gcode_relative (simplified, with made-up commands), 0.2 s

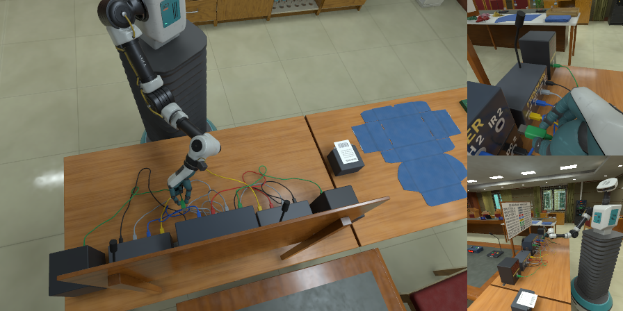R 556 -416 175, 54 -34 -77, -53 -85 0, 3, tips 16 33 124, 16 59 126, 7 45 62, -10 43 55, -22 42 51. Base. Camera 861 -589 1231, -25 38 -89, 72 68 8

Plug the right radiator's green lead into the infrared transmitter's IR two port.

G91 G1 X13.0 Y-9.0 Z-7.3 A0.0 B0.0 C0.0 S0.0
M100 (thumb) 1.9 5.9 -3.1
M100 (index) 2.0 -6.3 -4.0
